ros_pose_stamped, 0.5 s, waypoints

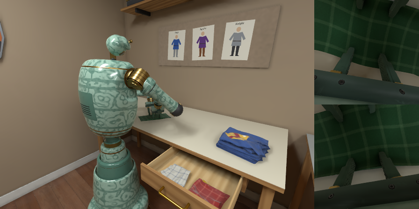R 431 -50 817, 16 30 -94, 87 -49 -1, 53. L 479 39 816, -18 -32 -93, -88 48 0, 53. Base. Camera -522 -881 1320, 73 62 -29, 65 -76 -1
right_pose: {position: {x: 0.4306, y: -0.0502, z: 0.8169}, orientation: {x: -0.850, y: -0.497, z: -0.148, w: 0.090}}
right_gripper: {position: 0.0529}
left_pose: {position: {x: 0.4789, y: 0.0390, z: 0.8165}, orientation: {x: 0.499, y: -0.846, z: 0.097, w: 0.161}}
left_gripper: {position: 0.0528}
base: {forward: 0.0000, left: 0.0000, turn_left: 0.000}

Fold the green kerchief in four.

right_pose: {position: {x: 0.4261, y: -0.0586, z: 0.8167}, orientation: {x: -0.851, y: -0.496, z: -0.148, w: 0.087}}
left_pose: {position: {x: 0.4785, y: 0.0396, z: 0.8112}, orientation: {x: 0.503, y: -0.845, z: 0.093, w: 0.158}}
base: {forward: 0.0000, left: -0.0005, turn_left: 0.000}
